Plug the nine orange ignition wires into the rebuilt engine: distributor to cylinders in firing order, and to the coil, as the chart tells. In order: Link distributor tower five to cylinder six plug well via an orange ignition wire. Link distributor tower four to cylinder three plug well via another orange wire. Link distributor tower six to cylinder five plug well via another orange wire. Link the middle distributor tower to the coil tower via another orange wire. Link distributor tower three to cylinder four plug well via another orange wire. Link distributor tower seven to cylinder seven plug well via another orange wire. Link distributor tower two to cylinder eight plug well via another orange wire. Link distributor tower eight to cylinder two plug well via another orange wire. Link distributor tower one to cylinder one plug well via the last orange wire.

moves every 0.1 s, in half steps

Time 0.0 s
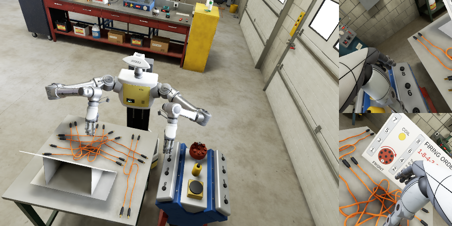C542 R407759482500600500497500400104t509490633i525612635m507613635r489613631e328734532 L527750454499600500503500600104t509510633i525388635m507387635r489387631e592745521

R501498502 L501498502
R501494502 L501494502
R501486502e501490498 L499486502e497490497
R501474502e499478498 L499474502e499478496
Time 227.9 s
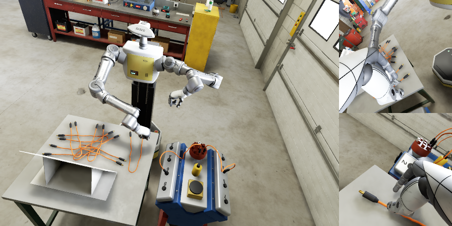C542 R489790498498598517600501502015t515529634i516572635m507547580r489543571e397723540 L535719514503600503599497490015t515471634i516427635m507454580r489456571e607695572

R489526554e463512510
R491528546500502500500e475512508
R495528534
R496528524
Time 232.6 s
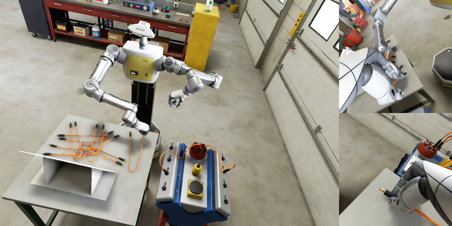C542 R487792509499599517600501500000t517539633i517562635m507549568r489546560e389724541 L535719514503600503599497490015t515471634i516427635m507454580r489456571e607695572

R499508502t501514496
R499516502t501514496e508506500
R499524502t501514495
R499528502t501514495
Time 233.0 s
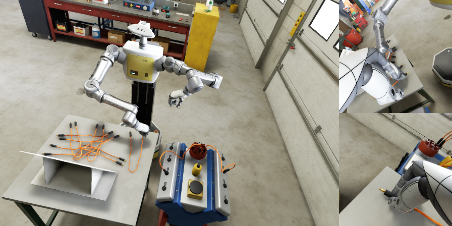C542 R487796509499598517600501500000t517539634i517562635m507549568r489546560e390725542 L535719514503600503599497490015t515471634i516427635m507454580r489456571e607696572

R499524502t501514495
R499518502t501513495
R499510502t501513495
R499504502t501513495
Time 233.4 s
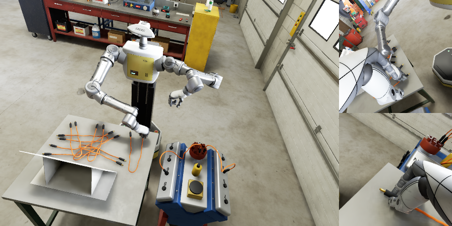C542 R487800509499598517600501500000t517539633i517562635m507549568r489546560e391728542 L535719514503600503599497490015t515471634i516427635m507454580r489456571e607696572

Rt501513496
Rt501513496
Rt501513496
Rt501512496i502488496
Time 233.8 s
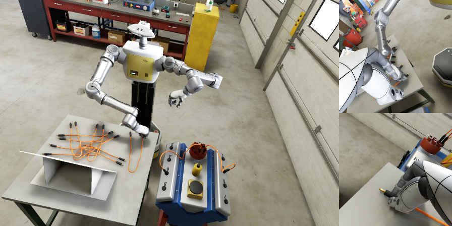C542 R487800509499598517600501500000t517539633i517562635m507549568r489546560e391728542 L535719514503600503599497490015t515471634i516427635m507454580r489456571e607696572

Rt500506498i501495498
Rt500499500i500501500
hold
Rt500499500
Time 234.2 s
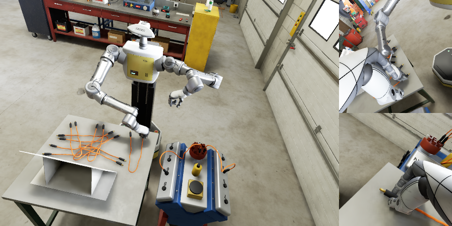C542 R487800509499598517600501500003t516537634i517564635m507549568r489546560e391728542 L535719514503600503599497490015t515471634i516427635m507454580r489456571e607696572

Ri500500499
Rt500499500i500501500
Rt499495500i499506500m500500502r500499502
Rt499492500i499508500m500501504r500499505
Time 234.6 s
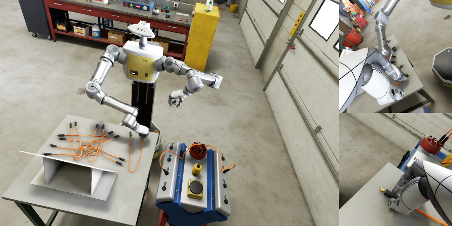C542 R487800509499598517600501500006t516535634i517566635m507549568r489546561e391728542 L535719514503600503599497490015t515471634i516427635m507454580r489456571e607696572

Ri499507500m500499507r500499506
Rm500497506r500499506
Ri500501501m500498506r500499506
Rm500500505
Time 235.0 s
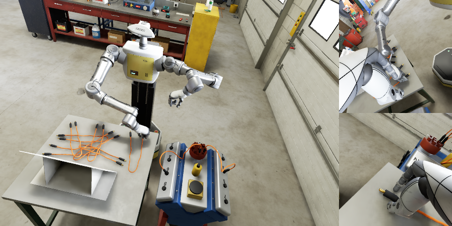C542 R487800509499598517600501500015t515528634i516573635m507546576r489544568e391728542 L535719514503600503599497490015t515471634i516427635m507454580r489456571e607696572

Rr500499503
Ri500499500
Rm500500502
hold
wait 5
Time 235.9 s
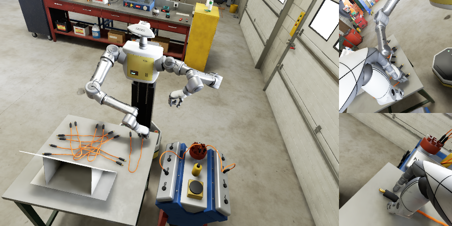C542 R487800509499598517600501500016t515528634i516573636m507547580r489543571e391728542 L535719514503600503599497490015t515471634i516427635m507454580r489456571e607696572

R497494497
R497488488
R498478476
R500470467
